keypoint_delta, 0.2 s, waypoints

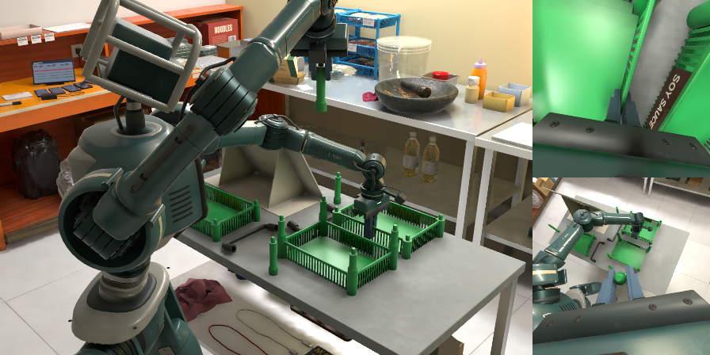R 110 303 1240, 11 82 56, 99 -2 -16, 18. L 287 848 1541, 0 100 0, -72 0 -70, 5. Base. Camera 1726, -1 40 92, 100 1 0

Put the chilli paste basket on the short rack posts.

R500500500517500497483500503 L500479500503499503497499497 B500500500
